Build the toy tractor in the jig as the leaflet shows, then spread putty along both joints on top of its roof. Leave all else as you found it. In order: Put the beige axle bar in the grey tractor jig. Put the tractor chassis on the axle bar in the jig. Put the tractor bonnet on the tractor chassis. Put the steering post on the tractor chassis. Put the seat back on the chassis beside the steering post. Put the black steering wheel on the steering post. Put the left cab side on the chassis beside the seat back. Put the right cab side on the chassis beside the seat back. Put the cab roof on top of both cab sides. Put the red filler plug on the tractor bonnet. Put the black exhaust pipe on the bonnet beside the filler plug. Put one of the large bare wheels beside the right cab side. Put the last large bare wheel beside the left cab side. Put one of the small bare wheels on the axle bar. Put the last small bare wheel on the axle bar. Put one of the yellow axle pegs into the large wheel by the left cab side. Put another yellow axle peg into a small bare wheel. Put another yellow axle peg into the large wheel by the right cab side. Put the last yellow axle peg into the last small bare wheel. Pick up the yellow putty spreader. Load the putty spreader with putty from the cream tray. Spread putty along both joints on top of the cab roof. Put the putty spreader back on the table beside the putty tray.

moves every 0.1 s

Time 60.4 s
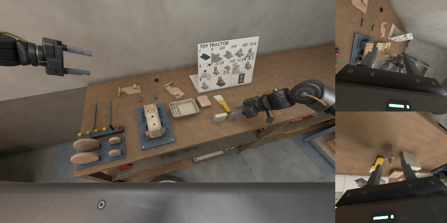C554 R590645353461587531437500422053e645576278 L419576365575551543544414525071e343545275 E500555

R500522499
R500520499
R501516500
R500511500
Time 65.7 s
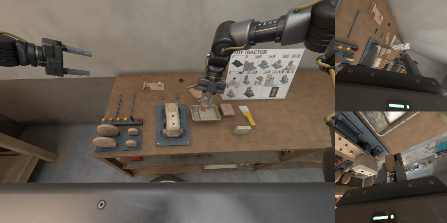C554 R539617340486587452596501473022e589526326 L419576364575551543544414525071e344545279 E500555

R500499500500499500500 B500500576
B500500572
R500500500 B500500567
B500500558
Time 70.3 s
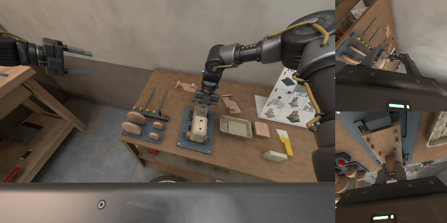C554 R539637340486587452596501474022e584540333 L419576365575551543544414525071e343545275 E500555

R501500500499500500511
hold
hold
hold
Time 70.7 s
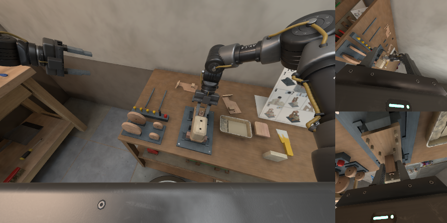C554 R539637340486586451596500474033e584540333 L419576365575551543544414525071e343545275 E500555

R500496500
R500489500
R500479500
R500468499
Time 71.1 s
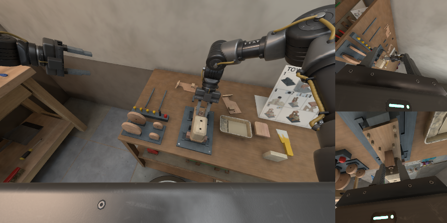C554 R539631340486586451596500473033e584537332 L419576365575551543544414525071e343545275 E500555

R500467499
R500475500
R503485496500501500500
R508491491501503501500
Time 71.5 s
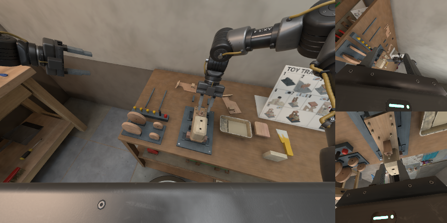C554 R540622339486587452596500473033e587530330 L420576365575550543544414525071e343545275 E500555

R518494480502506503500
R530493469503508504500
R540492462504508505500
R546492461504507504500e569497457
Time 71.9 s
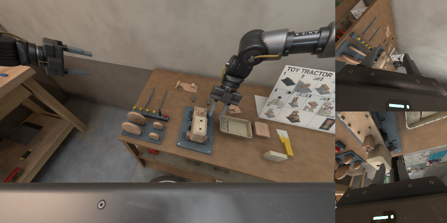C554 R552619327477588458593507463033e608530320 L419576365575551543544414525071e343545275 E500555

R549495462504506503500e564498452
R552498464505506502500
R554505468506504501540
R555513473507503500540
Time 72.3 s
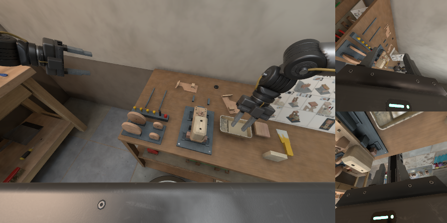C554 R573619313471590468590513457041e633531299 L419576365575550543544414525071e343545275 E500555

R555523478506501499540e539526452
R553532483505499497540e528530462
R552534485501496496533
R554531483496494495500
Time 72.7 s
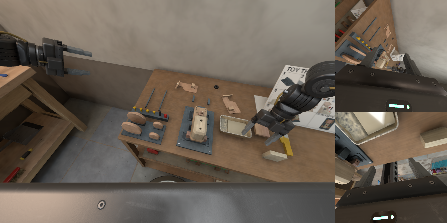C554 R594631306475592471591512460096e646541283 L419576365575551543544414525071e343545275 E500555

R557523478492493495500
R558514474489492496500
R555507474489492496500
R546503478490493497500e501500498
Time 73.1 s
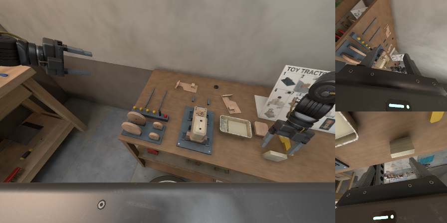C554 R616637296483589457595503468096e649545277 L419576365575551543544414525071e343545275 E500555

R532502484493496497500e499497501
R517502492496498498500e498500503
R506505498e498502504
R502510500499499499500
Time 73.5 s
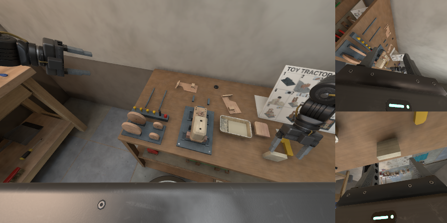C554 R623638292485586452596500471096e649545277 L419576365575551543544414525071e343545275 E500555

R501510500
hold
hold
hold
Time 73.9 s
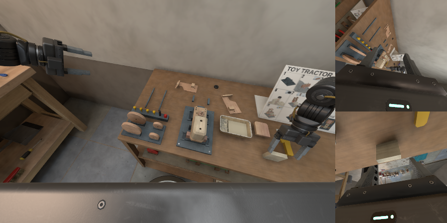C554 R623640292486586451596499471096e648546279 L419576365575551543544414525071e343545275 E500555

R498508500501500501500
R496517501
R497522500
R499520501
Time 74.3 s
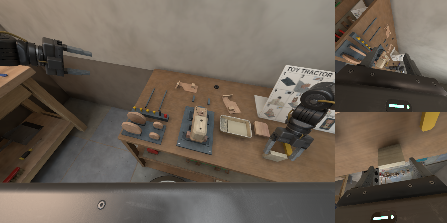C554 R622647292485586452596500471096e647548281 L419576365575551543544414525071e343545275 E500555

R500514500
R500509500
R500504500501501500500
R500501500500501500460
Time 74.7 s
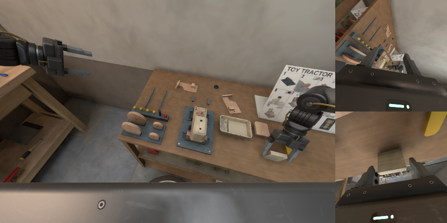C554 R622650293485587452596500471096e647550282 L419576365575551543544414525071e343545275 E500555

R500500500
hold
hold
hold
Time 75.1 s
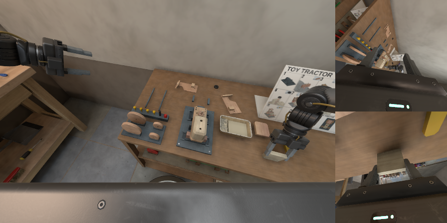C554 R622650293485586452596500471068e647550282 L419576365575551543544414525071e343545275 E500555

hold
R500498499
R500492500
R500486500
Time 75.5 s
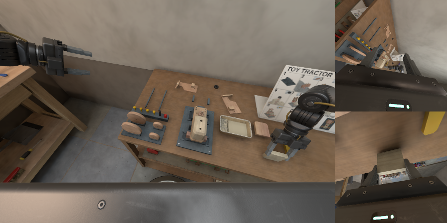C554 R622648293485587452596500471067e647550281 L419576365575551543544414525071e343545275 E500555

R500482500
R499481500
R494484503502501502500
R487488508504503504500
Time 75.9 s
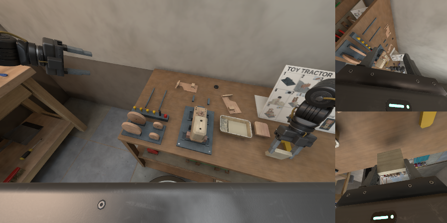C554 R621642293483587454595502470067e648547278 L419576365575551543544414525071e343545275 E500555

R472488516508507509500e505496487
R457485522511511514500e507497482
R444485525512513519500e508506479
R438487524511514521500e507513480
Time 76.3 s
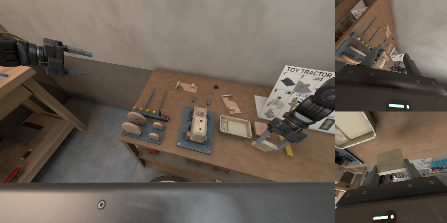C554 R603637302461587470587525459067e651547273 L420576365575551543544414525071e343545275 E500555

R436488523507511519500
R438485525503507515500
R444480529500502509500
R449475533498499504500
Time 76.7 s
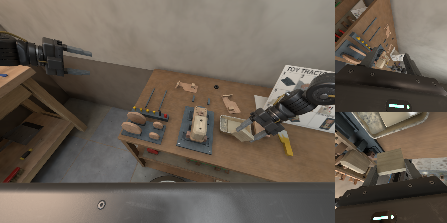C554 R579630313444580477578541453067e649549277 L419576365575551543544414525071e343545275 E500555

R455470536497497501500
R458468537497496499500e469478551
R461468538497496497500
R463469539497495496500
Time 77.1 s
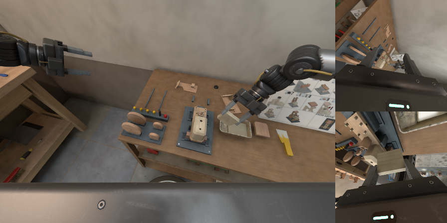C554 R563618328448580470582537456067e637541297 L419576365575551543544414525071e343545275 E500555

R463471540497494494500
R462474541497493492500
R461483540496492488500
R462495536496490485500
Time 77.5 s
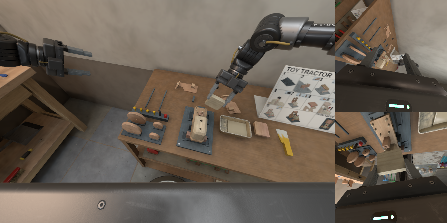C554 R548609344462584461590524463067e614532317 L419576365575551543544414525071e343545275 E500555

R468516523495489483500
R479533508495489482500
R492534497496492487500
R500523496499496492500
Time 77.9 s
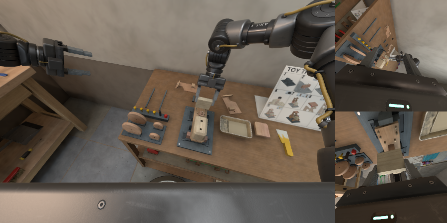C554 R541619347485586452597502474067e584531331 L420577364575550543544414525071e344545275 E500555

R503518496500499497500
R502518498
R500517500
R499515501
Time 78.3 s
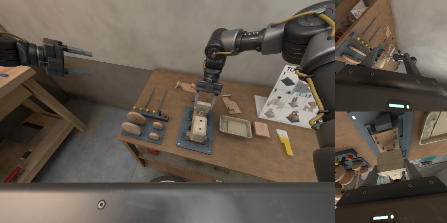C554 R541626347487587452597501475067e582536332 L419576365575551543544414525071e343545275 E500555

R500509500
hold
hold
hold
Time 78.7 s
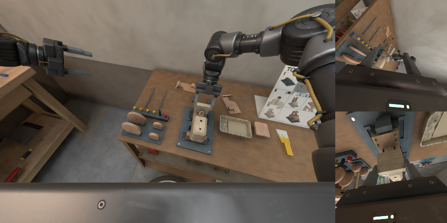C554 R541628347487587452597501475067e582537333 L419576365575551543544414525071e343545275 E500555

hold
R500501500
R500503500499499500500
R500504500
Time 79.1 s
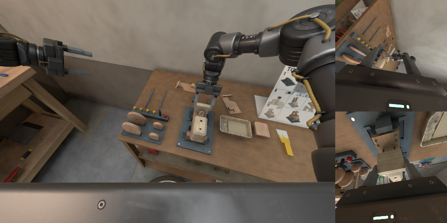C554 R541629347487586451597501475067e581538333 L419576365575551543544414525071e343545275 E500555

R500505500e495501501
R500506500e498500500
R500506499
R500506499
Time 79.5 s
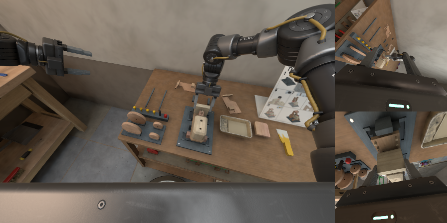C554 R541630347487586451597500475067e580538333 L419576365575551543544414525071e343545275 E500555

R500506500
R500506500
R500506500
R500506500
